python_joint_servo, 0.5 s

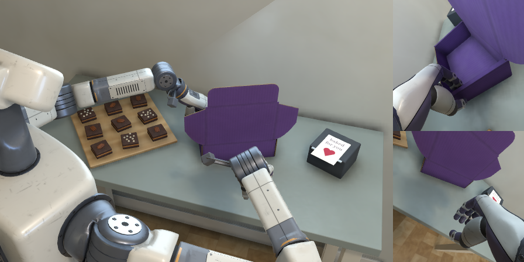R joints 63 62 -69 122 55 -65 41, 512 -209 940, 0 0 -100, 93 36 0, 23, tips 15 27 124, 21 66 125, 4 66 125, -12 67 122, -28 69 109. L joints 64 26 -63 68 69 -58 -11, 691 106 878, 0 0 -100, -71 70 0, 14, tips 15 -30 124, 23 -59 126, 6 -59 126, -10 -40 66, -21 -39 60. Torso joints 687. Camera -180 -611 1835, 58 48 -66, 64 -77 -1
right.servo_j([1.106, 1.091, -1.197, 2.132, 0.965, -1.128, 0.709])
right.gripper.move(0.023)
right.move_thumb(0.015, 0.027, 0.124)
right.move_index(0.021, 0.066, 0.125)
right.move_middle(0.004, 0.066, 0.125)
right.move_ring(-0.012, 0.067, 0.122)
right.move_little(-0.028, 0.069, 0.109)
left.servo_j([1.115, 0.458, -1.093, 1.186, 1.211, -1.008, -0.192])
left.gripper.move(0.014)
left.move_thumb(0.015, -0.030, 0.124)
left.move_index(0.023, -0.059, 0.126)
left.move_middle(0.006, -0.059, 0.126)
left.move_ring(-0.010, -0.040, 0.066)
left.move_little(-0.021, -0.039, 0.060)
torso.move(0.687)

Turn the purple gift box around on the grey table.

right.gripper.move(0.024)
right.move_index(0.021, 0.066, 0.126)
right.move_middle(0.004, 0.065, 0.125)
left.servo_j([1.115, 0.458, -1.093, 1.187, 1.210, -1.007, -0.192])
left.gripper.move(0.004)
left.move_thumb(0.015, -0.035, 0.123)
left.move_index(0.023, -0.053, 0.125)
left.move_middle(0.006, -0.054, 0.124)
